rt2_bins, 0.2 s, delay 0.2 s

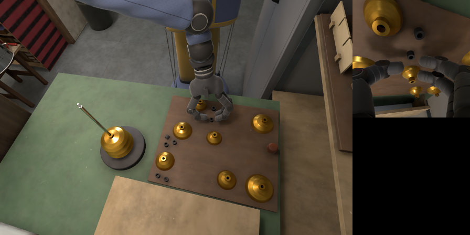R 710 -24 979, 44 12 -89, 6 98 16, 25, tips 0 -25 159, 15 23 160, -15 23 160. Base. Camera 1039 -103 1624, -47 -7 -88, 5 99 -10

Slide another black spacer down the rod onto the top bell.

0 128 128 128 128 128 128 213 128 128 128 128 128 128 128 128 128 128 128 128
